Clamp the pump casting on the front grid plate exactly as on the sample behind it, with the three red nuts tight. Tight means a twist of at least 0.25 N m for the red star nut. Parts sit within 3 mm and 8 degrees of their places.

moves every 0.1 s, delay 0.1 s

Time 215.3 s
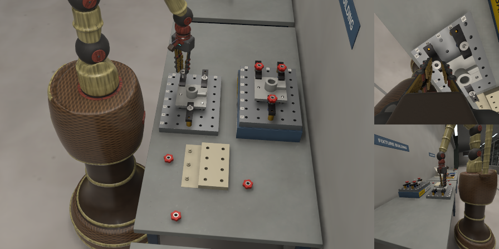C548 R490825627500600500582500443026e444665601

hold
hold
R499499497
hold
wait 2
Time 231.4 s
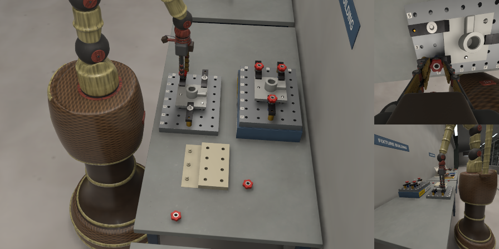C548 R490829627500600500473500404037e446667601

R499500499499559500500
R499500499499559500500
R499500499499559500500
R499500499499558500500
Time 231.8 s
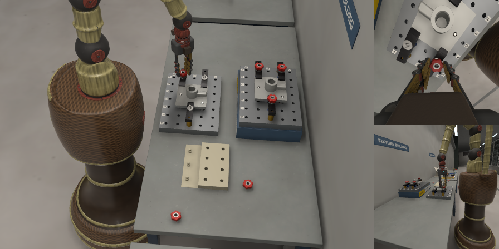C548 R490829627500600501409501459037e446667601

R499500499499558501500
R499500499499557501500
R499500499500550501500
R499500499500539500510
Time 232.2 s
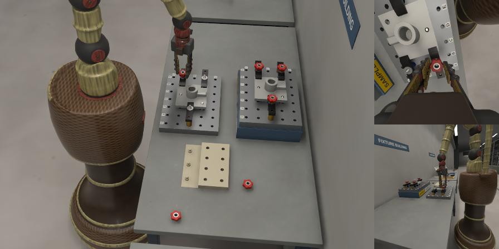C548 R490829627501600500409500542037e446667601

R499500499500522500500
hold
hold
hold
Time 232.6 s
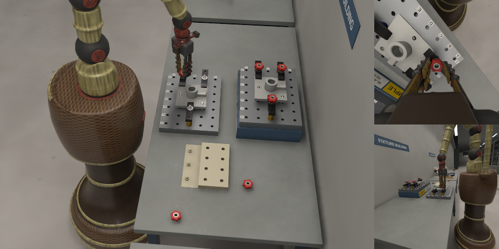C548 R490829627501600500430500571037e446667601

hold
hold
hold
R499498499500486500500
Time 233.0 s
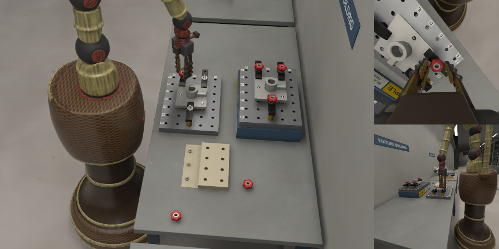C548 R490829627500600500430500571047e446667601

R499498499500470500500
R499499499500455500500
R499499499500446500500
R499498499500442500500
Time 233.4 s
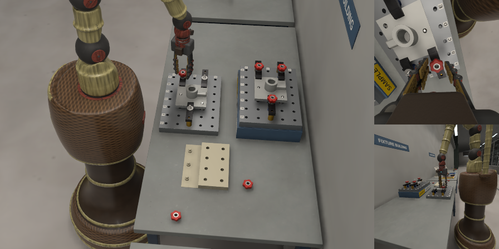C548 R490829626500600500404500528047e446667602

R499498499500442500500
R499498499501442501500
R499498499501441501500
R500498499500441500500
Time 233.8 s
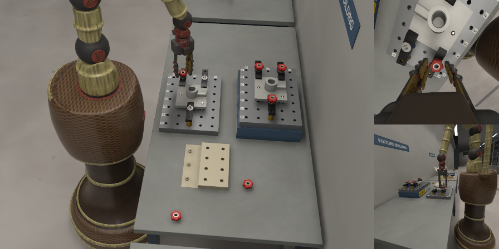C548 R490829627500600500416500445047e446667601

R499499499500441500500
R499499500500441500500
R499498499501442500500
R499498499501442500500
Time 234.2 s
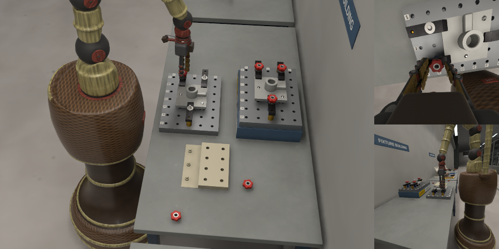C548 R490829627500600500489500401047e446668602

R499498499500441500500
R499499499500441500500
R499499499501442500500
R499498499501442500500
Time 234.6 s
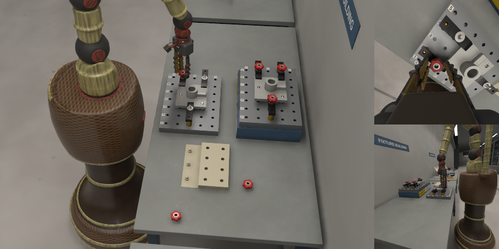C548 R490829627500600500569500428047e446667602

R499498499500441500500
R499498499500441500500
R499499499500441500500
R499499499501441500500
